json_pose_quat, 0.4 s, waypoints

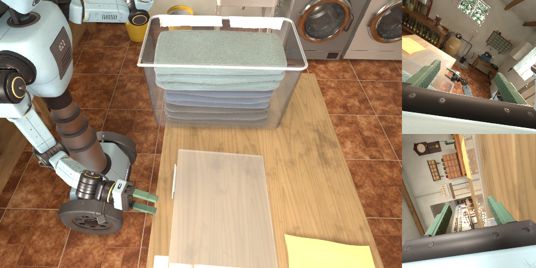R 461 -472 906, 97 -20 -16, -16 -1 -99, 73. L 409 59 1338, 7 -100 -7, -94 -9 34, 110. Camera 610 -854 1732, -1 63 -78, 100 2 1
{"right": {"position": [0.461, -0.472, 0.906], "rotation": [0.399, -0.491, 0.580, -0.512], "gripper": 0.073}, "left": {"position": [0.409, 0.059, 1.338], "rotation": [0.544, 0.612, -0.400, 0.412], "gripper": 0.110}}

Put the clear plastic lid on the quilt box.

{"right": {"position": [0.461, -0.474, 0.896], "rotation": [0.400, -0.484, 0.590, -0.507]}}
